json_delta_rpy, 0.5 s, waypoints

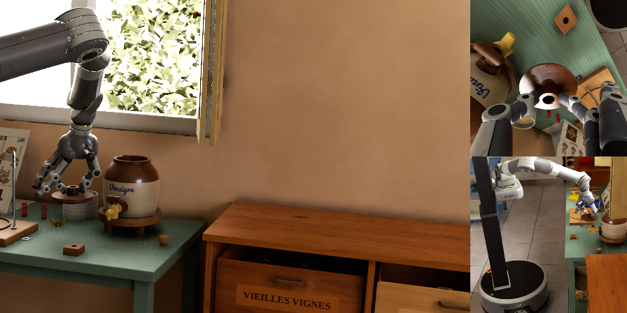R 590 -271 881, 22 14 -97, -45 89 2, 29, tips 0 -27 175, 30 105 172, 0 25 177, -30 97 176. Camera -1320 -562 1320, 98 -9 -17, -8 -99 6

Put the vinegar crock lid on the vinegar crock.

{"arm": {"position": {"x": 29.5, "y": -52.6, "z": 130.3}, "rotation": {"roll": 0.0, "pitch": 0.0, "yaw": -9.2}, "grip": 0.10, "thumb": {"thumb_x": 0.0, "thumb_y": 19.5, "thumb_z": -7.7}, "index": {"index_x": 0.0, "index_y": 2.9, "index_z": -2.0}, "middle": {"middle_x": 0.0, "middle_y": -31.5, "middle_z": -12.9}, "ring": {"ring_x": 0.0, "ring_y": -0.3, "ring_z": 0.2}}}
